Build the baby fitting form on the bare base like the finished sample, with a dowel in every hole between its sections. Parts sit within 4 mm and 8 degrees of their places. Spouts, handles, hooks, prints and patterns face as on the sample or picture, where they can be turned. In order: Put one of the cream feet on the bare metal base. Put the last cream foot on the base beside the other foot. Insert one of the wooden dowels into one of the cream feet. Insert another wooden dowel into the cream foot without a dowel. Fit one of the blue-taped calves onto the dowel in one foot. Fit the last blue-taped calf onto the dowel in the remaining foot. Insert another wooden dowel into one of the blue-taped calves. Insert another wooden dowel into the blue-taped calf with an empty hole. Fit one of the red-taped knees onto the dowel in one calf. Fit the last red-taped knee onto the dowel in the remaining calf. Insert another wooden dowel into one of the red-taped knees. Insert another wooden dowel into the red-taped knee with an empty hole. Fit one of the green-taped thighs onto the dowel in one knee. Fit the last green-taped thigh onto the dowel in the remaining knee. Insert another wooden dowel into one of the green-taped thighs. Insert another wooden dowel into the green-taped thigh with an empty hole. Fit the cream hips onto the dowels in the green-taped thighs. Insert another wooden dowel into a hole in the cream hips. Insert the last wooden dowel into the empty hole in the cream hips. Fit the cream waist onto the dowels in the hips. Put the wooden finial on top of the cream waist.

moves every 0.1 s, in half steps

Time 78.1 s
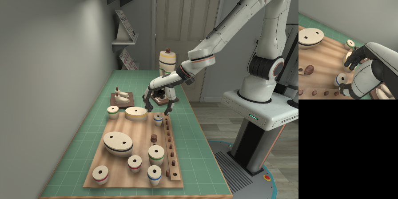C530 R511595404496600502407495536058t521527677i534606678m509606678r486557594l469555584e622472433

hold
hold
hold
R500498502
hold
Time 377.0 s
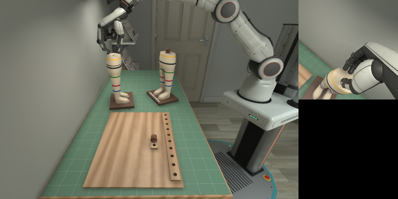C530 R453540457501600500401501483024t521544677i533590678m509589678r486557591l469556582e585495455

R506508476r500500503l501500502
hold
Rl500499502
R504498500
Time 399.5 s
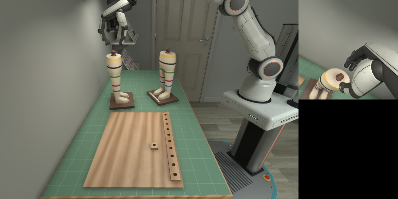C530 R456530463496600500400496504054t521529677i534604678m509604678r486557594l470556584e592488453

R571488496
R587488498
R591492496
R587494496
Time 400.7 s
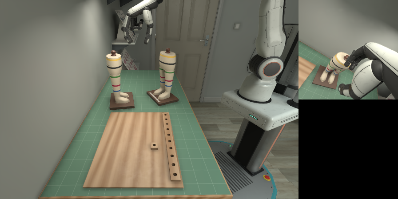C530 R486528461496600500400496505060t521526677i534607678m509607678r486557594l470556584e624470450

hold
hold
hold
hold
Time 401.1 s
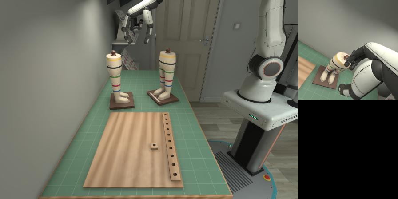C530 R485528461496600500400496505060t521526677i534607678m509607678r486557594l470556584e624470450

hold
hold
hold
hold
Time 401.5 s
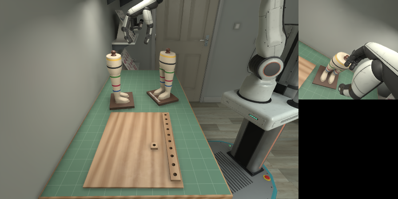C530 R485528461496600500400496505060t521526677i534607678m509607678r486557594l470556584e624470450

done
